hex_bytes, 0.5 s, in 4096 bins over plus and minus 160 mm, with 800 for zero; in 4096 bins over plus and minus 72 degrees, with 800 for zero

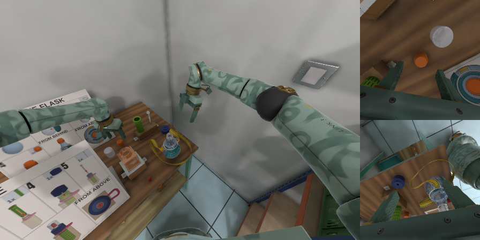R 31 410 451, -21 97 -14, 55 0 -83, 90. L -339 517 393, 0 100 5, -100 0 7, 66. Base. Camera 1392, 0 71 71, 100 0 0

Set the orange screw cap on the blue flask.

8008008008008008002E3811813A2E7FF7F67FE700800800800
